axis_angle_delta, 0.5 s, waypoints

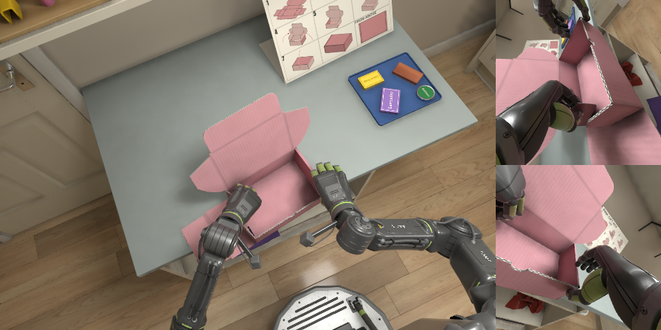R 456 -114 935, 33 -16 -93, 94 -7 35, 51, tips 15 13 125, 21 79 126, 4 80 126, -12 80 122, -28 82 109. L 510 97 902, 42 11 -90, -37 93 -6, 1, tips 15 -45 119, 19 -63 125, 4 -60 125, -12 -57 121, -28 -59 110. Base. Camera 215 116 1867, 38 -8 -92, -40 -91 -9

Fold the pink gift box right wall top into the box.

right position: 0.0 -0.1 -1.9; rotation: -0.16 0.99 0.04 3.8; gripper: 3.6; thumb: 0.1 0.4 0.0; index: 0.3 -0.6 0.0; middle: 0.0 0.0 0.0; ring: 0.0 0.0 0.0; little: 0.0 0.0 0.0
left position: -0.6 -1.1 4.8; rotation: -0.43 0.80 0.42 3.6; gripper: 6.0; thumb: 0.0 3.8 0.5; index: 0.2 -2.4 0.0; middle: 0.0 -2.6 0.0; ring: 0.0 -3.0 0.0; little: 0.0 -3.1 0.0
base: 0.0 0.0 0.0
